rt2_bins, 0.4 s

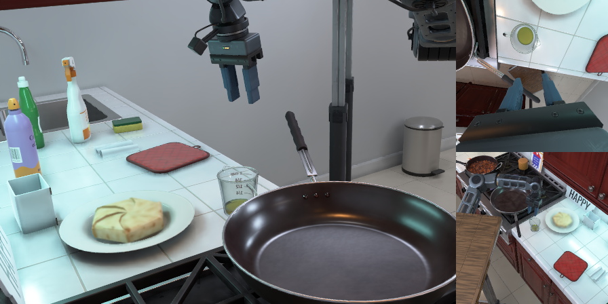R 671 -403 242, -16 8 -98, -38 -92 -1, 40. Camera 1618 -144 471, -90 -28 -34, -28 96 -6

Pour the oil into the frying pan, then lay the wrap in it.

0 164 136 121 130 135 186 146
